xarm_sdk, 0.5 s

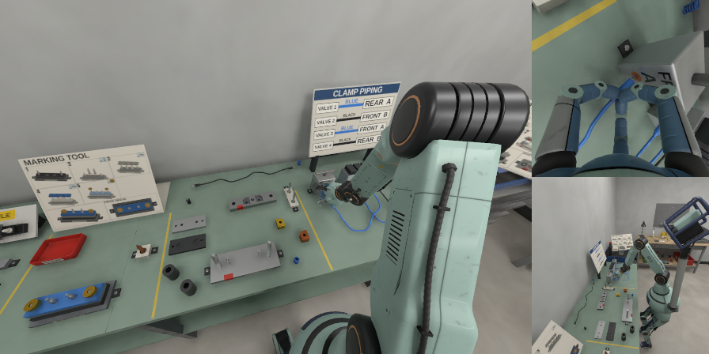R 477 -201 39, 59 -3 -81, 37 -88 30, 1, tips 0 -10 134, 4 3 129, -9 7 134. Base. Head -15 45. Camera 49 189 673, 68 -18 -71, -26 -97 0
arm.set_servo_cartesian([477.2, -201.1, 39.0, 159.4, -30.3, 33.5])
arm.set_gripper_position(8)
arm.move_thumb(0.0, -9.9, 133.6)
arm.move_index(4.4, 2.8, 129.4)
arm.move_middle(-8.7, 6.5, 134.0)
base.move(0.0, 0.0, 0.0)
head.move(-14.9, 45.0)

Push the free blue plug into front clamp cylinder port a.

arm.set_servo_cartesian([494.4, -200.1, 42.2, 152.7, -37.2, 37.2])
arm.set_gripper_position(0)
arm.move_thumb(0.0, 1.0, 125.6)
arm.move_index(-3.6, -2.2, 123.4)
arm.move_middle(5.4, -3.4, 122.0)
